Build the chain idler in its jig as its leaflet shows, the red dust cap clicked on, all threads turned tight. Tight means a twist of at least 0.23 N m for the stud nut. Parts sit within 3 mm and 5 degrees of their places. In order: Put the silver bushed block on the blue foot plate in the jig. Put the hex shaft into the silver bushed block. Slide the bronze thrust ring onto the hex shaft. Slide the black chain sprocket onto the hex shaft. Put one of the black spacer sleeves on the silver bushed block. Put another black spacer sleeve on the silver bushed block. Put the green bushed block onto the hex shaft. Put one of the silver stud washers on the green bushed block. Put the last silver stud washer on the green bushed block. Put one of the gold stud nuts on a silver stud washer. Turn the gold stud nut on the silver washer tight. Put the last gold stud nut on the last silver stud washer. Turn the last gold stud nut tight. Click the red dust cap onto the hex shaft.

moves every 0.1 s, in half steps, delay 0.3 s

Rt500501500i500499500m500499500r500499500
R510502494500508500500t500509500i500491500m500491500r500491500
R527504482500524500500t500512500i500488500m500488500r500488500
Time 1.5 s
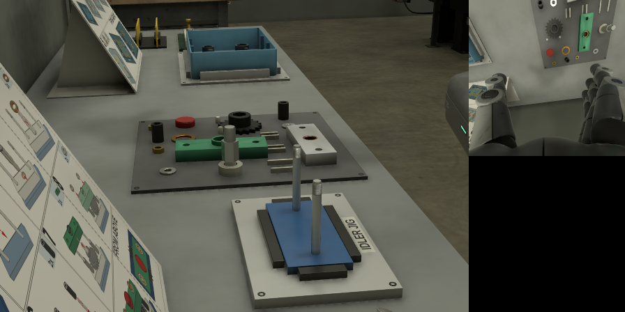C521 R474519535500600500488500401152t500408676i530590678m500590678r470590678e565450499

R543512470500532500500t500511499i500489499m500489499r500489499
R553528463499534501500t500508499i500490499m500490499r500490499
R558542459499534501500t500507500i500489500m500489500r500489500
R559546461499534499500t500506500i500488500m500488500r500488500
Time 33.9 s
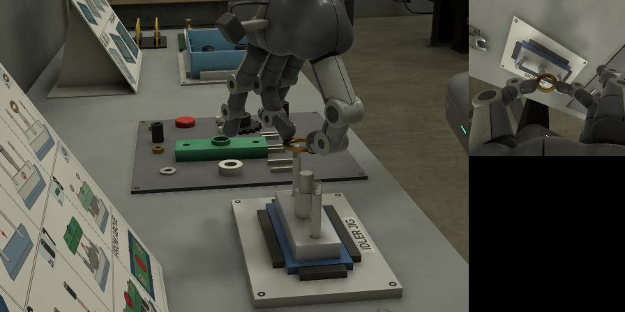C521 R517562418500600501448499586032t500470658i530600673m500526660r470611668e583443472

hold
R499514501503500500500
R500528500507500499500
R500526500
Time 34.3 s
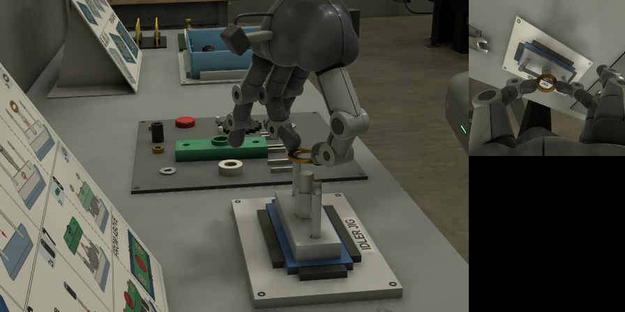C521 R518563417500600500448500586032t500470658i530600673m500526660r470611668e583443472

R500518500
R501520501
R501526501
R500524500
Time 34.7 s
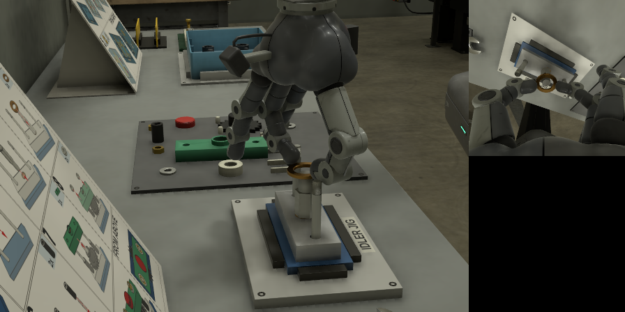C521 R518568417500600503448497586032t500470658i530600673m500526660r470611668e579444470

R500520500
R500524500
R500532500
R500532500
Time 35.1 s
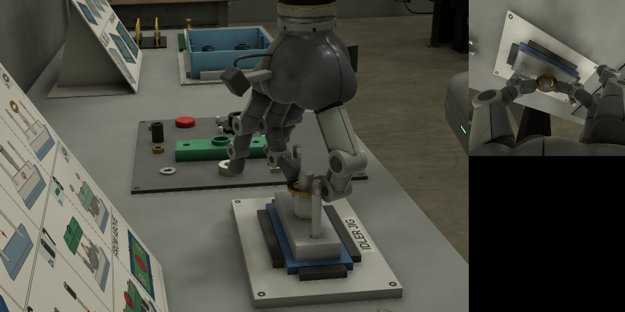C521 R518573417500600503448497586032t500470658i530600673m500526660r470611668e576445469

R501526501
R501514501
hold
R500500500
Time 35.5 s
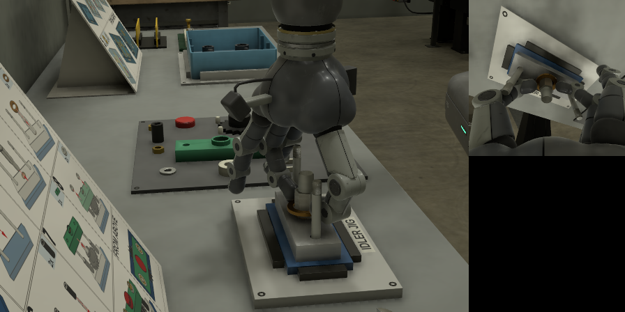C521 R518580417500600503448497586032t500470658i530600673m500526660r470611668e573447467

hold
Rt500502499m500496498
Rt500501500m500498500
R500502500t500499500m500501500
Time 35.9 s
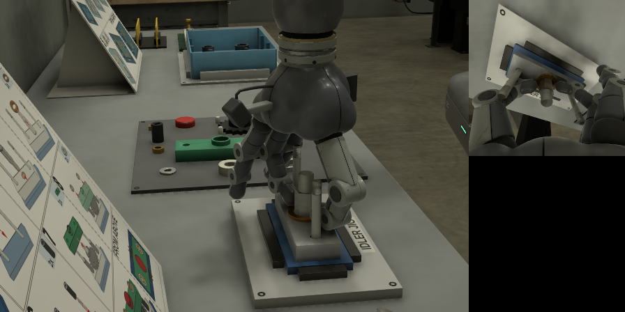C521 R518580417500600503448497586032t500470658i530600673m500526660r470611668e572447467

R500500500t500498500m500502500
R500496500t500496500m500504500
R500482500t500494500i500503498m500506500r500502499
R500462500t500496500i500513493m500505500r500507494
R501436501497500500500i500518489
R500418500i500517489r500510492
R499414501497500500500i500512491
R500426500497500500500i500508494r500509493
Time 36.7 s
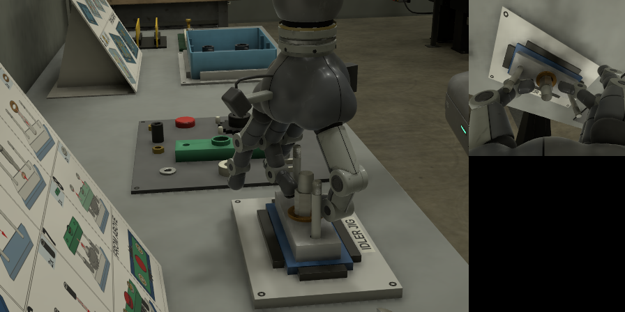C521 R518574417500600503448498586043t500465658i530608669m500532660r470613667e577445470

R500458500r500505495
R500488500t500501500i500502498r500504497
Rr500504496
R500500500r500504496
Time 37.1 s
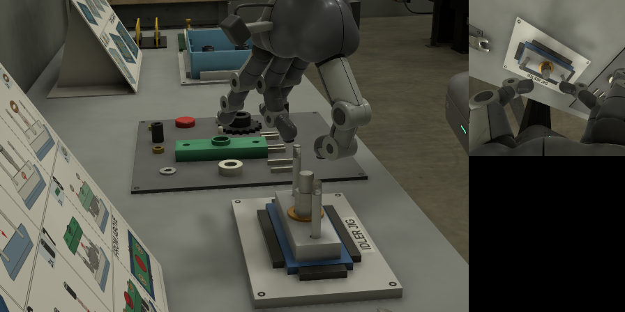C521 R518557417499600500448500586044t500465658i530623658m500532660r470621660e586442473

Ri500501499r500502498
Rt500493507m500507506
Rt500477517m500525516
Rt500455519m500545518
